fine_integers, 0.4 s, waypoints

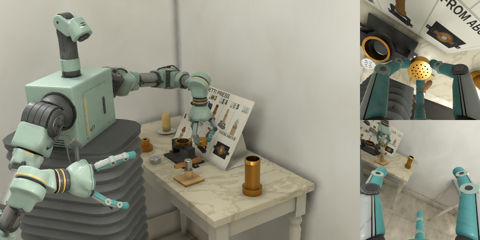R 325 -308 283, 60 77 -21, 78 -62 -5, 142, tips 0 -82 147, 71 41 147, -71 41 147. L 365 360 122, 0 0 -100, 95 33 0, 44, tips 0 30 146, 26 -15 146, -26 -15 145. Base. Camera 819 -1272 807, -30 90 -33, 95 30 -4
32505,-30761,28348,-18827,-8579,-14881,14210,0,-8181,14669,7068,4080,14675,-7069,4079,14675,36506,36044,12234,-18240,-25570,10,4352,0,2980,14557,2596,-1466,14554,-2552,-1515,14530,0,0,0

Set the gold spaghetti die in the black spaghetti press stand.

32461,-30736,28372,-18826,-8582,-14893,14210,0,-8180,14669,7068,4079,14675,-7068,4079,14675,27579,40912,14038,-14918,-27585,77,2855,0,540,13484,-402,292,12815,381,189,12856,-2,1,-1
